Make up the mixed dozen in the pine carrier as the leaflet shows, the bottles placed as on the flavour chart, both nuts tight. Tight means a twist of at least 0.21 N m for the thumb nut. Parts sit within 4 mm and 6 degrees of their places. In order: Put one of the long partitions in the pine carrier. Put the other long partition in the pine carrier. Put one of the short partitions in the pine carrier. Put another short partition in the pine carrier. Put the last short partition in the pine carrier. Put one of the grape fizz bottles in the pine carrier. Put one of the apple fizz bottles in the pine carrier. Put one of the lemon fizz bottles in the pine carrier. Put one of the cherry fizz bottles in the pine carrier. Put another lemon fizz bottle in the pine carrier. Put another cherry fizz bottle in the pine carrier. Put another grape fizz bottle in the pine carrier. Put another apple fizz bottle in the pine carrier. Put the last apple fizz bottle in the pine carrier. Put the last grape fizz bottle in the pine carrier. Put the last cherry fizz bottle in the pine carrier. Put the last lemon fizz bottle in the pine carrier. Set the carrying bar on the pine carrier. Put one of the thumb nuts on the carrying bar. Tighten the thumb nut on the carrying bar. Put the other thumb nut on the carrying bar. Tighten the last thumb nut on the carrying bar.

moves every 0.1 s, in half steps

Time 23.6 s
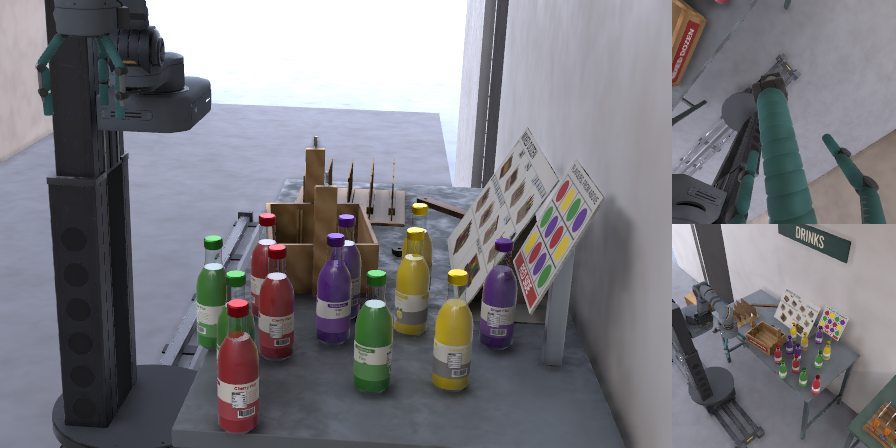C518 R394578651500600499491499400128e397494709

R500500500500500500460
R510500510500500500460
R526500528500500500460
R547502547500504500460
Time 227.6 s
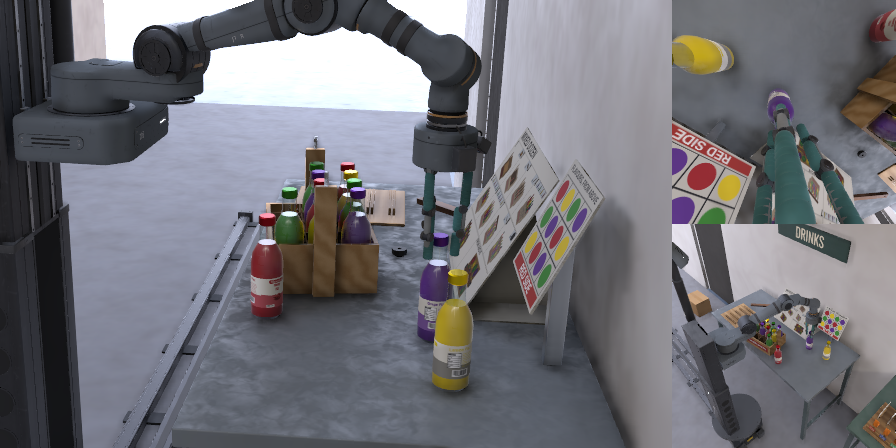C518 R544620607500600500401500513037e493527629

R501500499500500500463
hold
hold
R499486501
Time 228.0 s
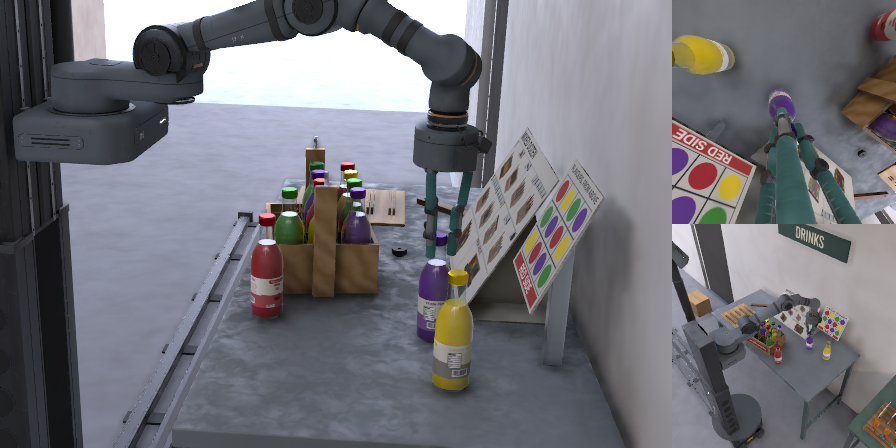C518 R544620607500600500401500513029e493528629

R499462501
R497432506
R489408512
R479394522
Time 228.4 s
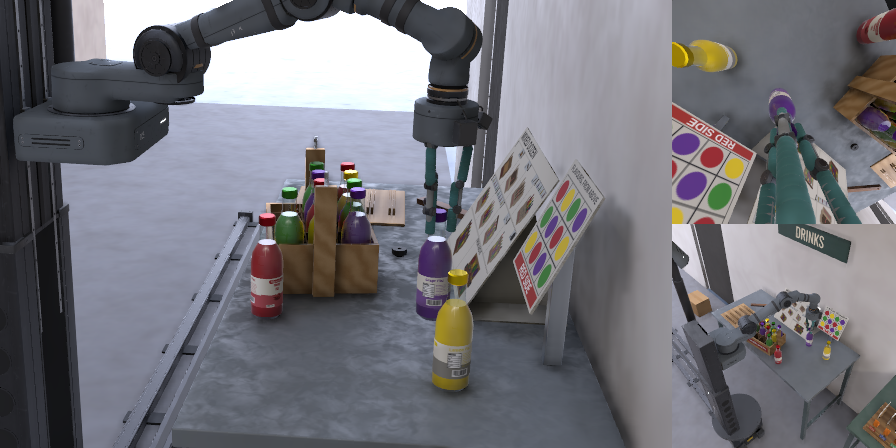C518 R543607608500600500401500513029e490520630

R470390535
R460390545500502500500
R453392549500504500500
R446400557501504501500
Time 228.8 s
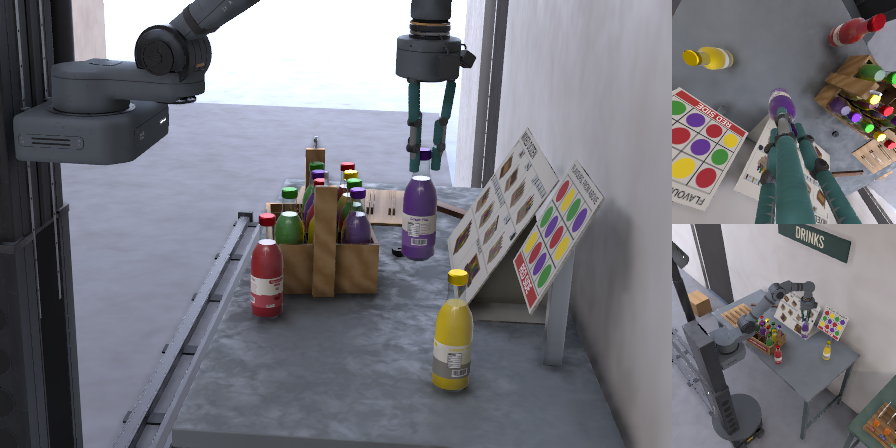C518 R535584617501600500401501514029e480503638

R441406562501504501500
R437414567501506501500
R434418570500506503500
R430426574500508503500
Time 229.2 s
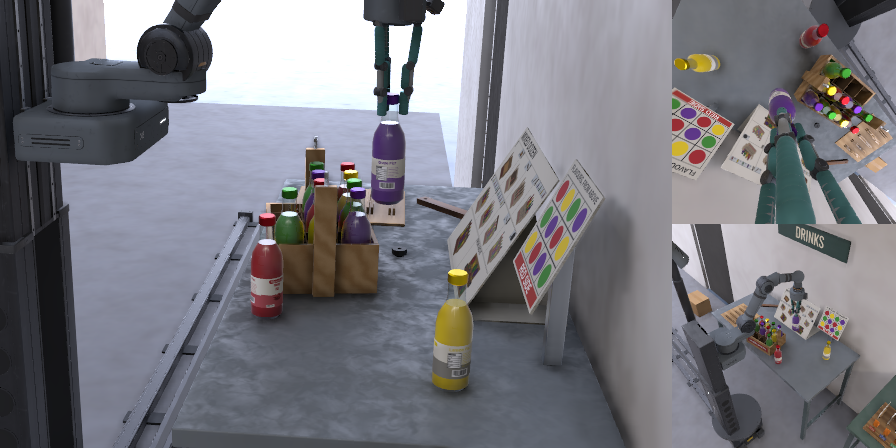C518 R522565631500600500402501518029e465489649

R429434578501508501500
R423444584501508501500
R419454586501508501500e418476543
R417468590501508501500e415482540
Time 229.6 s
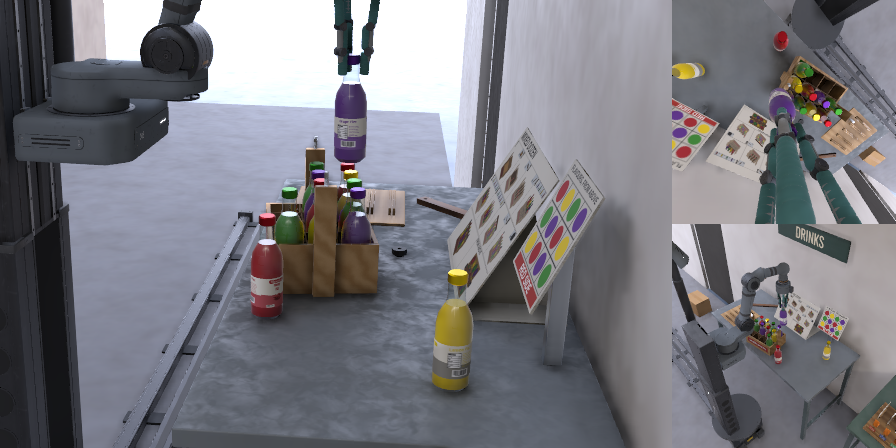C518 R505553649501600500403501524029e447482660

R416484589500508503500
R417510587500506503500
R423536584501506501500
R435564568
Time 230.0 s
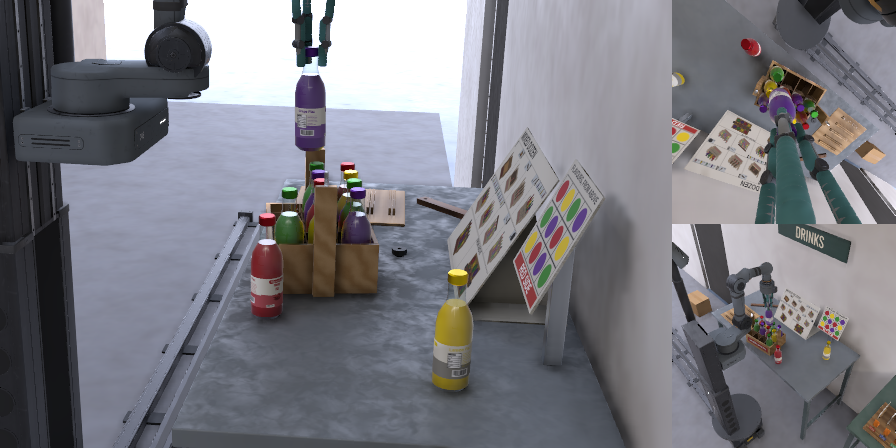C518 R488555668502600500404502529029e428480668

R453590547
R474602528
R490600510
R499584501500500503500
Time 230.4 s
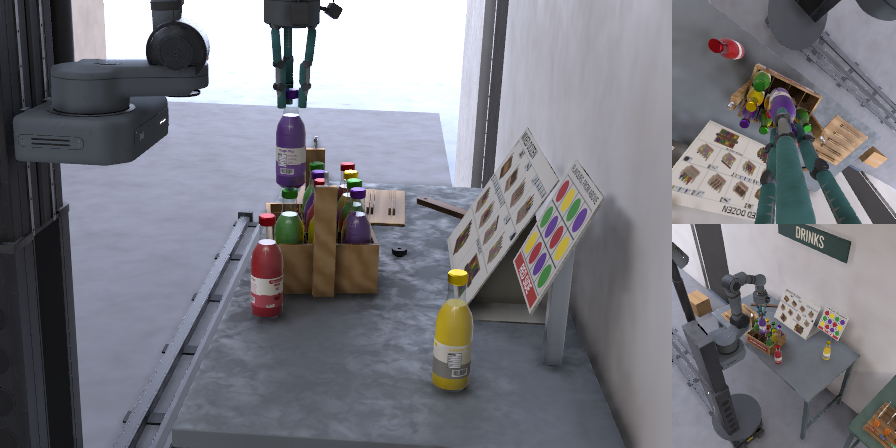C518 R481577675501600500404501529029e427480672

R499564499
R499542499
R499522499
R500506500
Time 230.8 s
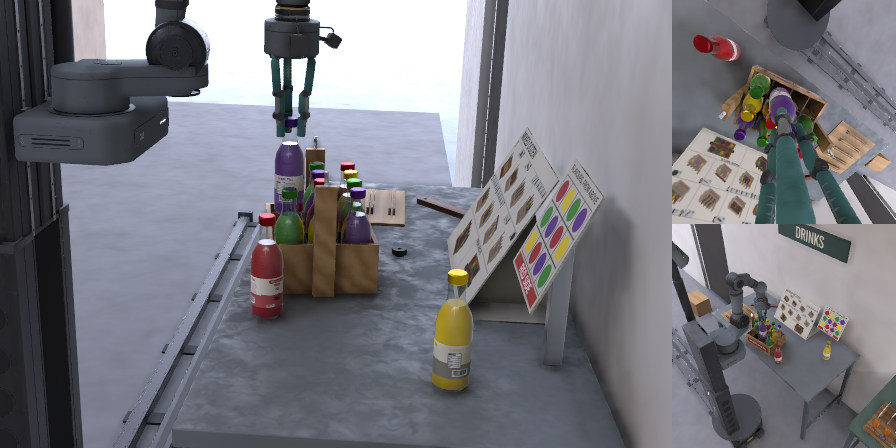C518 R481588675500600500404500529029e433480673

hold
R500498500
hold
hold
R500500500
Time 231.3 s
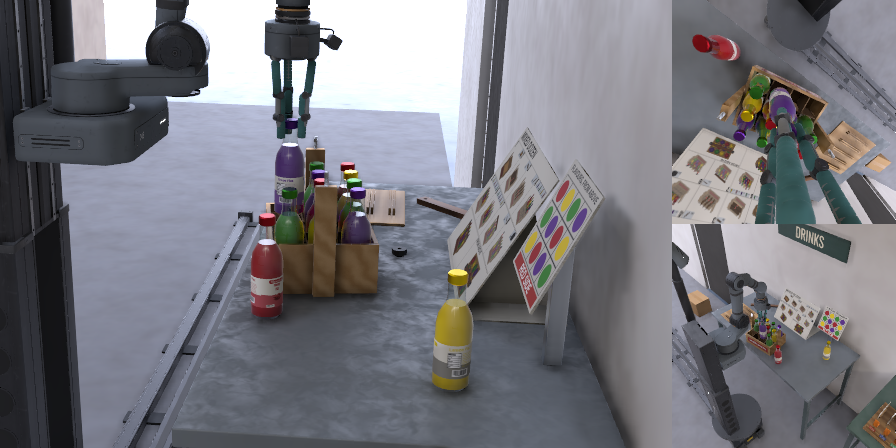C518 R481589675500600500404500529029e434480673

R499514499
R496528499501500501500
R497526500
R500516500
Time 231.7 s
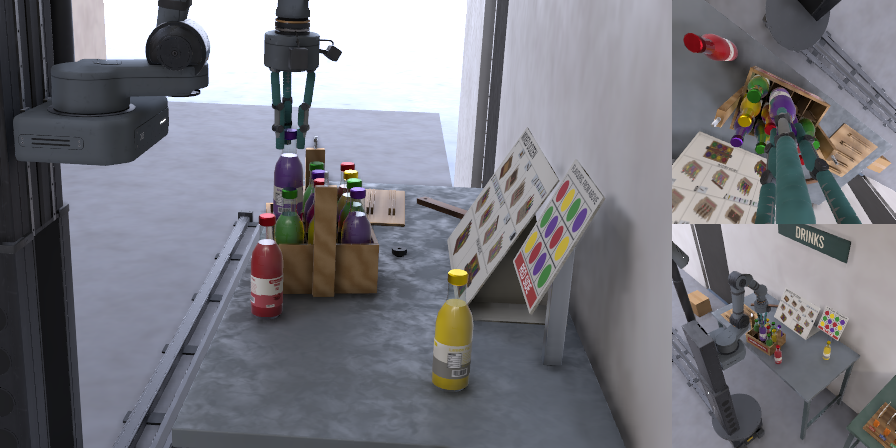C518 R481594675499600501404499529029e437480674

R500510500
R497510500
R499512499
R500518500
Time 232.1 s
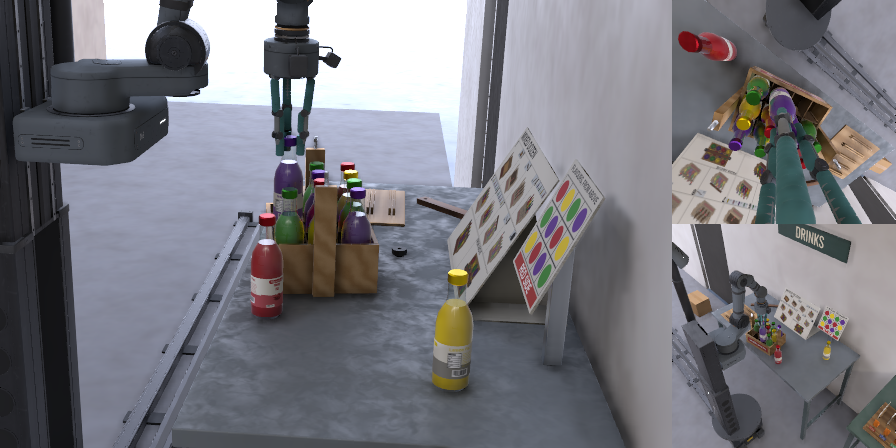C518 R481597675499600501404499529029e440481674

R500524500
R500530500
R499540501e540510510
R500548500e549516521
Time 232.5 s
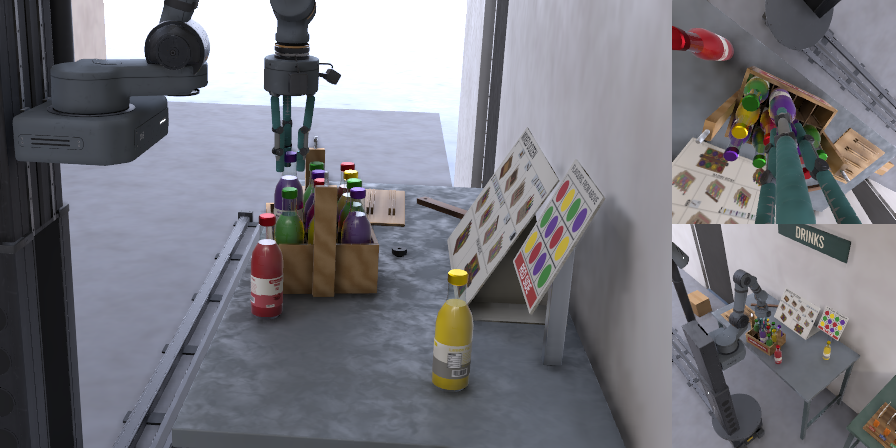C518 R481606675500600501404499529029e447482675

R497548500500500500500e547520520
R497544500e543522513
R497536500e537522508
R500528500e528518502
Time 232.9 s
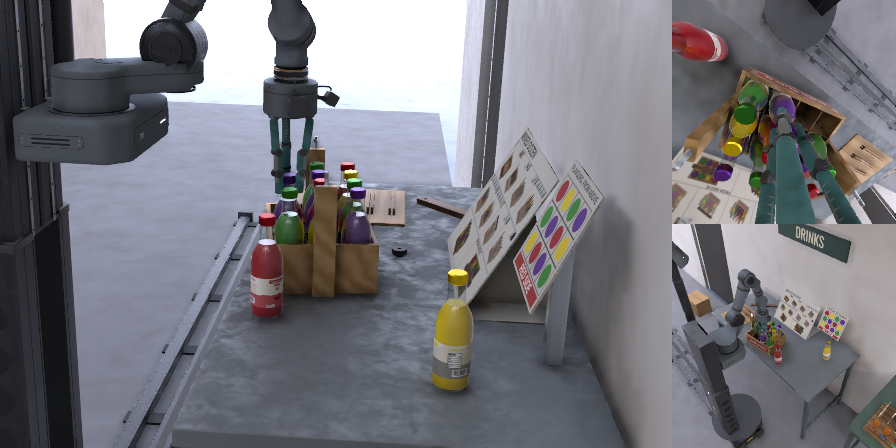C518 R481616675500600501404499529029e458487678

R500518500e516512501
R500508500e506508503
hold
hold
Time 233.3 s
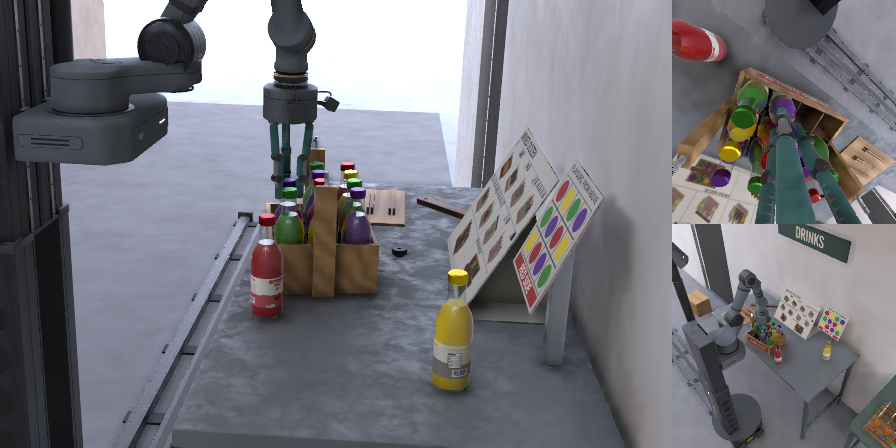C518 R481618675500600501404500529029e460489678

hold
R501498499
R500498500
hold
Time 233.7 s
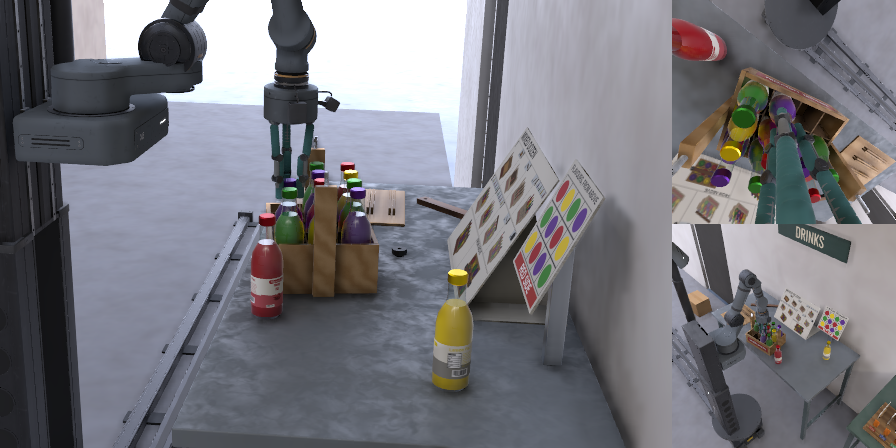C518 R481618675500600501404499529029e460489678

hold
hold
R500498500500500500521
R500500500
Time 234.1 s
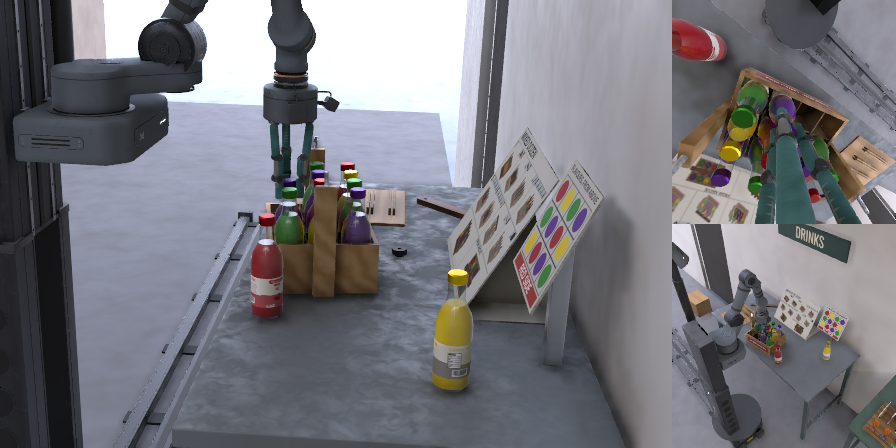C518 R481618675500600501404500529031e460489678

hold
hold
hold
hold
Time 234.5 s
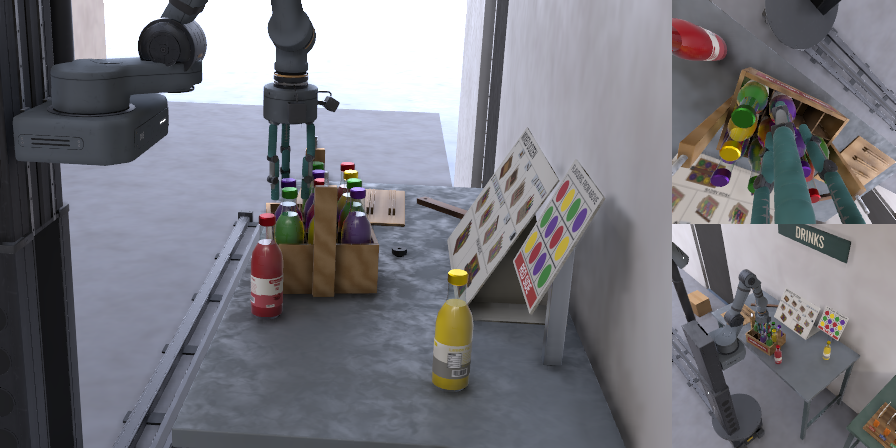C518 R481618675500600501404500529050e460489678

hold
R500486500
R500464500e459484511
R498440493e434476514
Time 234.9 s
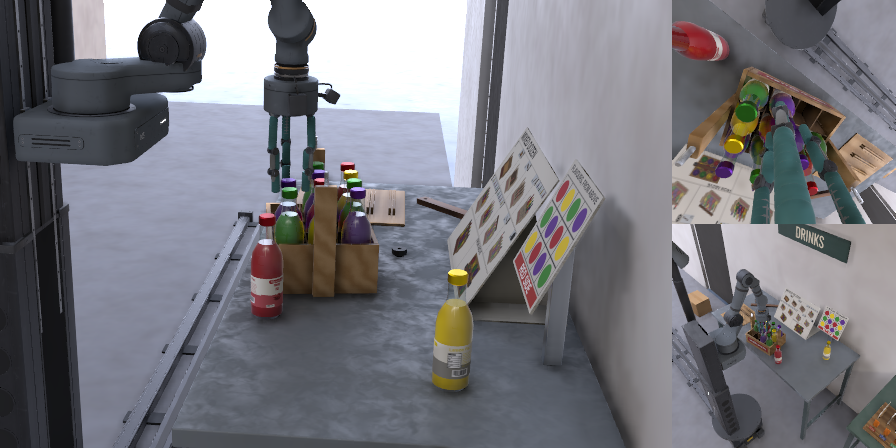C518 R481612675500600501404500529050e456487679

R495422485e421474513
R490434449e438482499
R485464406e471494475
R480490379e497500451
